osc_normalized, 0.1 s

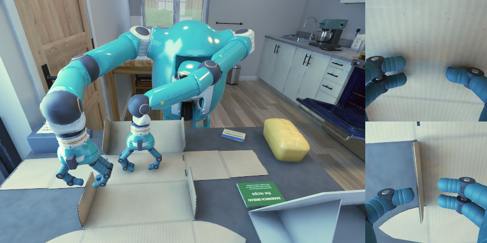R 598 -340 77, -3 2 -100, -1 100 2, 26, tips 0 -23 130, 12 21 130, -12 21 131. L 474 -219 4, 13 -5 -99, -1 100 -5, 46, tips 0 32 129, 12 -31 131, -12 -31 131. Base. Camera 988 -137 498, -86 10 -50, 9 100 4

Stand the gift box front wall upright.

[0.092, 0.001, -0.007, -0.003, -0.024, 0.000, 0.58, 0.000, 0.000, 0.000, 0.000, 0.000, 0.000, 0.000, 0.000, 0.000, 0.000, 0.000, 0.000, 0.000, 0.000, 0.000, 0.16, 0.000, 0.000, 0.000, 0.000, 0.000, 0.000, 0.000, 0.000, 0.000, 0.000, 0.000, 0.000]
